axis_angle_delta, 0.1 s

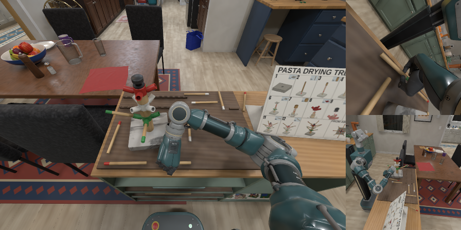R 312 24 17, -1 34 -94, -100 -3 -1, 1, tips 18 34 106, 18 56 108, 7 44 65, -10 40 58, -21 40 53. Base. Head 0 50. Camera 130 -2 535, 64 0 -77, 0 -100 0

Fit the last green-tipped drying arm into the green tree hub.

position: -1.9 -0.9 2.5; rotation: 0.47 -0.14 0.87 0.1; gripper: 0.0; thumb: 0.1 0.3 -0.1; index: 0.1 -0.4 -0.2; middle: 0.0 0.0 -0.2; ring: -0.1 0.1 -0.1; little: 0.0 0.0 -0.1
head: -0.2 0.0
